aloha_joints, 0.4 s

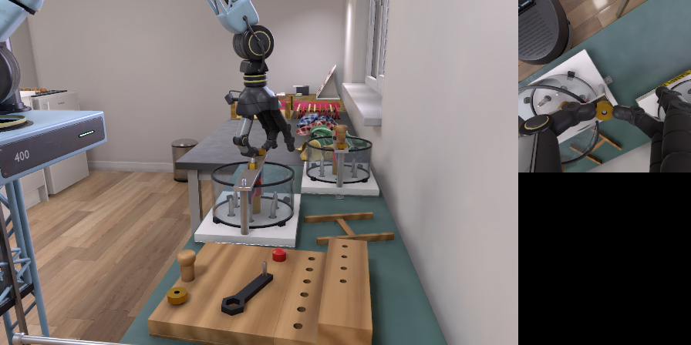R joints -33 30 2 117 2 29 -27, 542 343 142, 4 7 -100, 50 86 8, 24, tips 0 -25 157, 30 95 176, 0 22 159, -30 96 176. Torso joints 529. Camera 731 -689 406, -18 94 -29, 98 18 -1
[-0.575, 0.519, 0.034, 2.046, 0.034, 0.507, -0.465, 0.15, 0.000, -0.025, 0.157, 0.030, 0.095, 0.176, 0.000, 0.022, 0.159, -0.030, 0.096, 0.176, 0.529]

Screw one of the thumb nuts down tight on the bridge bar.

[-0.639, 0.522, -0.038, 2.043, 0.083, 0.509, -0.261, 0.05, 0.000, -0.008, 0.148, 0.030, 0.095, 0.176, 0.000, -0.004, 0.144, -0.030, 0.095, 0.176, 0.529]
